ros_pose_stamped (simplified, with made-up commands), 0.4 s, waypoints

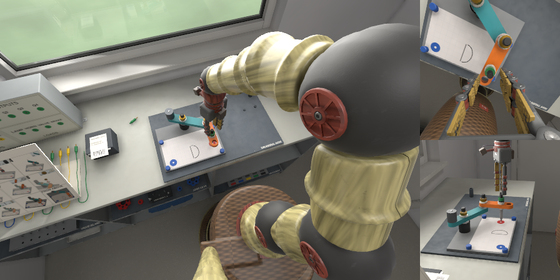R 427 133 186, 0 0 -100, 64 -77 0, 43. Camera 37 186 876, 44 -5 -90, -10 -99 0
pose: {position: {x: 0.4267, y: 0.1327, z: 0.1858}, orientation: {x: -0.939, y: -0.343, z: -0.003, w: 0.001}}
gripper: {position: 0.0434}

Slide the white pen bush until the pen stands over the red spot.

pose: {position: {x: 0.3807, y: 0.1195, z: 0.2422}, orientation: {x: -0.939, y: -0.343, z: 0.004, w: 0.000}}
gripper: {position: 0.0505}
